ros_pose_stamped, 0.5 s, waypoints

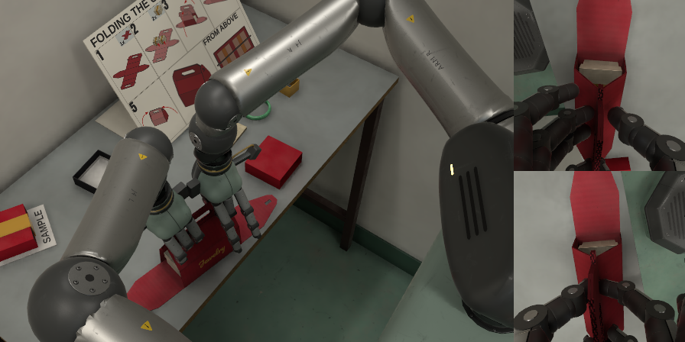R 531 -136 114, 3 0 -100, -97 25 -3, 0, tips 0 -10 142, 23 87 141, 0 5 142, -23 86 141. L 557 -49 112, -4 -17 -98, 97 -25 1, 12, tips 0 17 144, 23 -29 147, 0 -12 147, -23 -15 146. Base. Camera 101 373 1089, 34 -51 -79, -83 -55 0
right_pose: {position: {x: 0.5311, y: -0.1355, z: 0.1136}, orientation: {x: -0.611, y: 0.792, z: -0.010, w: 0.014}}
right_gripper: {position: 0.0000}
right_thumb: {thumb_x: 0.0000, thumb_y: -0.0103, thumb_z: 0.1423}
right_index: {index_x: 0.0230, index_y: 0.0872, index_z: 0.1410}
right_middle: {middle_x: 0.0000, middle_y: 0.0049, middle_z: 0.1421}
right_ring: {ring_x: -0.0230, ring_y: 0.0863, ring_z: 0.1414}
left_pose: {position: {x: 0.5566, y: -0.0488, z: 0.1119}, orientation: {x: 0.787, y: 0.611, z: -0.067, w: 0.056}}
left_gripper: {position: 0.0123}
left_thumb: {thumb_x: 0.0000, thumb_y: 0.0175, thumb_z: 0.1443}
left_index: {index_x: 0.0230, index_y: -0.0287, index_z: 0.1466}
left_middle: {middle_x: 0.0000, middle_y: -0.0125, middle_z: 0.1466}
left_ring: {ring_x: -0.0230, ring_y: -0.0146, ring_z: 0.1462}
base: {forward: 0.0000, left: 0.0000, turn_left: 0.000}

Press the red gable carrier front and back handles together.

right_pose: {position: {x: 0.5301, y: -0.1353, z: 0.1137}, orientation: {x: -0.611, y: 0.792, z: -0.009, w: 0.009}}
right_thumb: {thumb_x: 0.0000, thumb_y: 0.0104, thumb_z: 0.1308}
right_index: {index_x: 0.0230, index_y: 0.0797, index_z: 0.1440}
right_middle: {middle_x: 0.0000, middle_y: -0.0191, middle_z: 0.1286}
right_ring: {ring_x: -0.0230, ring_y: 0.0833, ring_z: 0.1434}
left_pose: {position: {x: 0.5555, y: -0.0491, z: 0.1122}, orientation: {x: 0.789, y: 0.608, z: -0.070, w: 0.054}}
left_gripper: {position: 0.0027}
left_thumb: {thumb_x: 0.0000, thumb_y: 0.0097, thumb_z: 0.1450}
left_index: {index_x: 0.0230, index_y: -0.0288, index_z: 0.1465}
left_middle: {middle_x: 0.0000, middle_y: -0.0101, middle_z: 0.1471}
left_ring: {ring_x: -0.0230, ring_y: -0.0054, ring_z: 0.1471}
